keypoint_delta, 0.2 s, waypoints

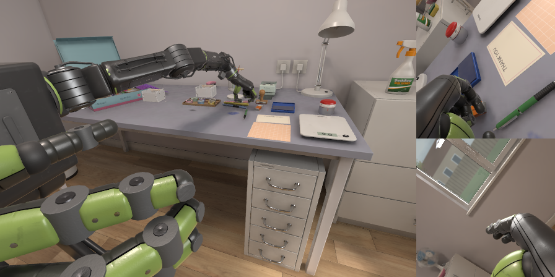R -57 66 111, 77 -6 64, 64 -2 -77, 96, tips 15 -12 123, 21 106 124, 4 106 125, -13 107 122, -28 104 102. L 164 288 932, 7 98 17, -97 2 26, 14, tips 17 -27 107, 17 -68 107, 6 -43 74, -10 -40 66, -21 -39 59. Camera 1075, -2 45 89, 100 5 0

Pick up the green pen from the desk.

R500500500 L501502500504499499495499501t500500500i499501500m500500499r500500500l499500500
